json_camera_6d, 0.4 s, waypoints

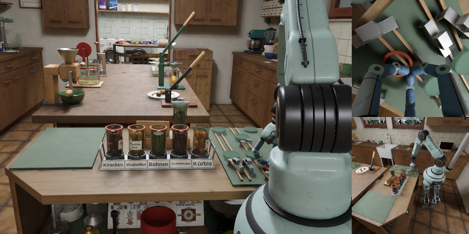R 307 164 998, -20 94 28, -43 -34 83, 6, tips 0 -11 132, 9 5 132, -10 5 133. Base. Camera 465, 3 -95 -30
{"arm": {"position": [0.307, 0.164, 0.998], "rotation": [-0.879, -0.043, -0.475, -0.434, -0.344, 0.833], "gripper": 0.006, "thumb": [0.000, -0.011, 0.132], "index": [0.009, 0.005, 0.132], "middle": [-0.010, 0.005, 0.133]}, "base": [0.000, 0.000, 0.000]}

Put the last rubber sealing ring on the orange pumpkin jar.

{"arm": {"position": [0.306, 0.160, 0.996], "rotation": [-0.879, -0.043, -0.475, -0.433, -0.344, 0.833], "gripper": 0.000, "thumb": [0.000, -0.008, 0.130], "index": [0.004, 0.003, 0.128], "middle": [-0.003, 0.001, 0.128]}, "base": [0.000, 0.000, 0.000]}
